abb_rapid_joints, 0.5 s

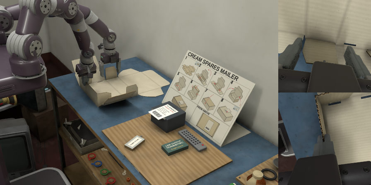R joints -27 30 64 64 53 20 -111, 393 51 831, 1 31 -95, 100 -5 0, 3. L joints -7 80 3 54 0 44 -85, 585 127 805, -1 0 -100, -100 4 1, 94. Torso joints 769. Base. Camera -222 -1404 1673, 48 72 -50, 84 -55 1
T_ROB_R: MoveAbsJ [-27.3,30.5,63.8,64.1,53.4,19.9,-110.5], vmax, fine, tool0;
T_ROB_R: g_MoveTo 2.5;
T_ROB_L: MoveAbsJ [-6.9,80.4,2.8,53.7,-0.3,43.8,-85.3], vmax, fine, tool0;
T_ROB_L: g_MoveTo 94.0;
Set_torso [769.0];
Set_base [0.0,0.0,0.0];

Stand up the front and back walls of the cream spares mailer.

T_ROB_R: MoveAbsJ [-27.1,32.2,62.2,63.8,52.0,19.8,-109.2], vmax, fine, tool0;
T_ROB_R: g_MoveTo 0.3;
T_ROB_L: MoveAbsJ [-7.1,68.1,8.4,67.8,0.1,36.1,-85.4], vmax, fine, tool0;
Set_base [-0.1,0.0,0.0];
